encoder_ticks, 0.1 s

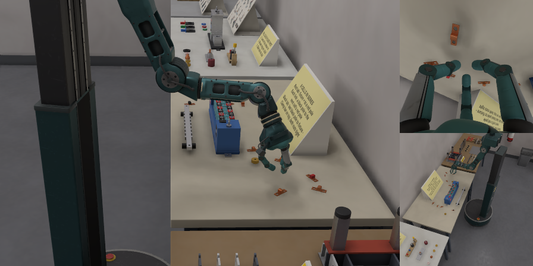R joints -2 18 71 -29 -60 -107, 559 -5 69, 19 18 -97, -54 84 5, 25, tips 0 -21 152, 18 10 152, -18 10 153. Torso joints 818. Base. Camera 495 -1419 856, -12 89 -44, 99 15 3
2026,2250,2850,1716,1367,831,25,0,-21,152,18,10,152,-18,10,153,818,0,0,2048

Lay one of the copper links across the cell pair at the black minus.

2093,2294,2737,1740,1408,910,24,0,-21,152,19,10,152,-18,10,153,818,0,0,2048
